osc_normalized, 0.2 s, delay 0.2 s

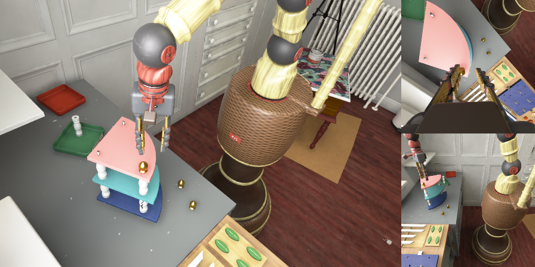R 668 0 1089, -1 0 -100, -73 69 1, 42. Base. Camera 994 368 1628, -59 -41 -70, -67 73 14

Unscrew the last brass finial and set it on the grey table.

[0.057, 0.002, -0.029, 0.014, 0.003, -0.243, 0.36, 0.000, 0.000, 0.000]
